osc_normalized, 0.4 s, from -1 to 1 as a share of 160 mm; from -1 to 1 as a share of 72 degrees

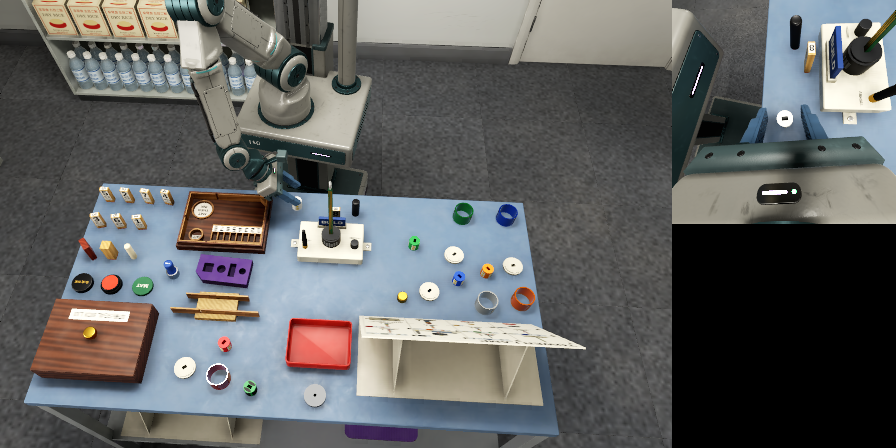R 326 100 67, -17 59 -79, 96 28 -1, 48. Base. Camera 1119 402 1234, -52 -12 -84, -23 97 0

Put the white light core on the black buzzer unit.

[-0.005, 0.003, -0.082, 0.000, 0.000, 0.000, 0.13, 0.000, 0.000, 0.000]
